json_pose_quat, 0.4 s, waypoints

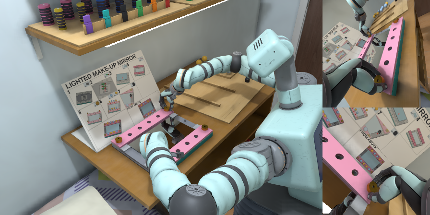R 628 -19 48, -1 -1 -100, 100 -10 -1, 24, tips 10 21 104, 18 59 105, 3 57 104. L 444 285 47, 0 0 -100, -72 69 0, 24, tips 17 -21 105, 18 -57 105, 3 -58 105. Base. Camera -13 803 754, 53 -64 -56, -79 -61 -5
{"right": {"position": [0.628, -0.019, 0.048], "rotation": [0.000, 0.741, 0.671, -0.004], "gripper": 0.024, "thumb": [0.010, 0.021, 0.104], "index": [0.018, 0.059, 0.105], "middle": [0.003, 0.057, 0.104]}, "left": {"position": [0.444, 0.285, 0.047], "rotation": [0.001, 0.391, -0.921, 0.000], "gripper": 0.024, "thumb": [0.017, -0.021, 0.105], "index": [0.018, -0.057, 0.105], "middle": [0.003, -0.058, 0.105]}, "base": [0.000, 0.000, 0.000]}

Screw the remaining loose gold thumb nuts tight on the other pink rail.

{"right": {"position": [0.629, -0.019, 0.048], "rotation": [0.003, 0.690, 0.723, -0.001], "gripper": 0.032, "thumb": [0.012, 0.017, 0.104], "index": [0.018, 0.061, 0.105], "middle": [0.003, 0.061, 0.105]}, "left": {"rotation": [0.002, 0.481, -0.877, 0.000], "gripper": 0.032, "thumb": [0.014, -0.017, 0.105], "index": [0.018, -0.062, 0.105], "middle": [0.003, -0.062, 0.105]}, "base": [0.001, 0.000, 0.000]}
